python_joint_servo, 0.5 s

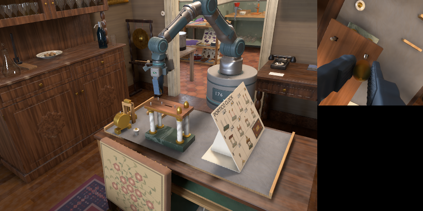R joints 15 39 80 -1 60 -118, 648 -167 272, 1 -1 -100, -97 -23 0, 24. Torso joints 299. Base. Camera 1615 543 796, -71 -54 -45, -58 82 -6
arm.servo_j([0.260, 0.688, 1.399, -0.012, 1.042, -2.055])
arm.gripper.move(0.024)
torso.move(0.299)
base.move(0.000, 0.000, 0.000)

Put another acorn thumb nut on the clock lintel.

arm.servo_j([0.265, 0.699, 1.393, -0.012, 1.039, -2.057])
arm.gripper.move(0.000)
